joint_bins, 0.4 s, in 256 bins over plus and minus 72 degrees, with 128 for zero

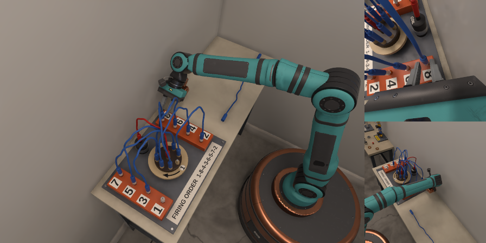R joints 18 13 96 42 72 82, 794 -93 100, 26 58 -77, 91 -41 0, 24. Camera 625 523 1014, 8 -53 -84, -98 -17 2

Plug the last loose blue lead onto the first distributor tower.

130 126 123 111 144 116 54
